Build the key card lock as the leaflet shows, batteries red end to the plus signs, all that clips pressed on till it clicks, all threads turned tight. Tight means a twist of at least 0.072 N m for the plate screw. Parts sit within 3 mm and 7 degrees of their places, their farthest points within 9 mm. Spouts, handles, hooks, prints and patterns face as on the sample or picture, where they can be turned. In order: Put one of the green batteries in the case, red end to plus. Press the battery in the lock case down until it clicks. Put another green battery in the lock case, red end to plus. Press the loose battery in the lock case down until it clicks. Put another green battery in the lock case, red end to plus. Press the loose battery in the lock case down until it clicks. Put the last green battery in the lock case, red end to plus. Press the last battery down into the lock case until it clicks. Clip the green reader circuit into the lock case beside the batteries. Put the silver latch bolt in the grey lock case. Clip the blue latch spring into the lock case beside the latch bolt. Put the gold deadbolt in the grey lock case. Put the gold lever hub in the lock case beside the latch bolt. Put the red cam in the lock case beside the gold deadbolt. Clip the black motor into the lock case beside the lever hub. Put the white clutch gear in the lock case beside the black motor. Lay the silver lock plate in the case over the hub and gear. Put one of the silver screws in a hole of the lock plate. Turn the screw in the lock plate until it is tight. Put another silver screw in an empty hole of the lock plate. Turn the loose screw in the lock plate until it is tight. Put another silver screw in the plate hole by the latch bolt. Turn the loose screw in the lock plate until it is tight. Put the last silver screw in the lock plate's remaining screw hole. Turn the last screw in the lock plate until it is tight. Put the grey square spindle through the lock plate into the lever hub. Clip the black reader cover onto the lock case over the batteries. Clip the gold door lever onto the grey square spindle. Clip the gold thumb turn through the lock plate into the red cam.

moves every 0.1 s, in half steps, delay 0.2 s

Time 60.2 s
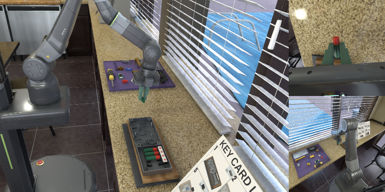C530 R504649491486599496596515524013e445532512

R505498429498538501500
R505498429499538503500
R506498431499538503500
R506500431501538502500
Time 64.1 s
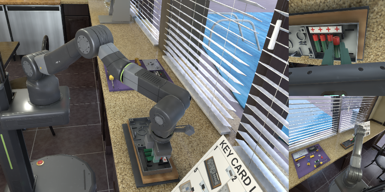C530 R515654406495597524520524405013e458569458

R498500501
R496506502
R496510502
R496512502
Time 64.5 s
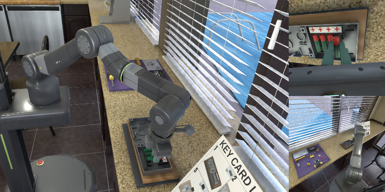C530 R515654406495597524520524405013e458569458

R498510501
R498508501
R498504501
hold
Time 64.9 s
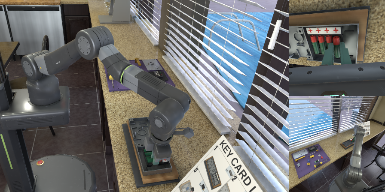C530 R515656406495597524520524405013e459570458

hold
R498500501500500500510
R498500501500500500506
hold
hold
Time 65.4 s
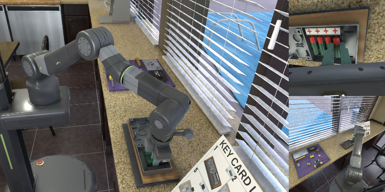C530 R515657406495597524520525405013e459571458

hold
hold
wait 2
R497486499
R498476496497500499500
